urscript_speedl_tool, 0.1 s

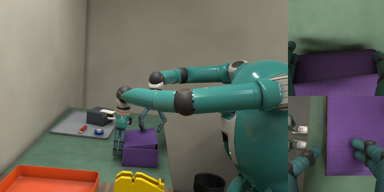R 72 434 1249, -3 91 -41, -99 -8 -11, 53, tips 0 -33 145, 12 34 146, -12 40 147. L -67 498 1197, -4 99 14, 4 -14 99, 126, tips 0 75 146, 12 -74 147, -12 -74 147. Base. Camera 548, 2 22 97, 100 -8 0

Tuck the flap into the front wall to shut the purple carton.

speedl(in_tool([0.065, -0.072, 0.046, 0.00, 0.00, 0.00]), a=5) # right
rq_move(104) # right
set_thumb([0.000, -0.119, 0.007]) # right
set_index([0.000, 0.114, 0.006]) # right
set_middle([0.000, 0.086, 0.004]) # right
speedl(in_tool([0.000, 0.000, 0.000, 0.00, 0.00, 0.00]), a=5) # left
rq_move(0) # left
set_thumb([0.000, 0.000, 0.000]) # left
set_index([0.000, 0.000, 0.000]) # left
set_middle([0.000, 0.000, 0.000]) # left
set_base([0.000, 0.000, 0.00])
